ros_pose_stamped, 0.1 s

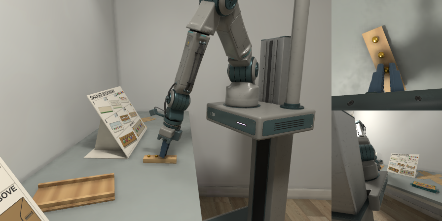R 469 41 34, 21 -20 -96, -68 -73 0, 9. Base. Camera 736 759 362, -36 -91 -20, -93 37 -3
pose: {position: {x: 0.4693, y: 0.0406, z: 0.0341}, orientation: {x: 0.920, y: -0.362, z: 0.136, w: 0.055}}
gripper: {position: 0.0094}
base: {forward: 0.0000, left: 0.0000, turn_left: 0.000}

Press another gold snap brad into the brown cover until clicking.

pose: {position: {x: 0.4688, y: 0.0395, z: 0.0460}, orientation: {x: 0.920, y: -0.363, z: 0.136, w: 0.055}}
gripper: {position: 0.0002}
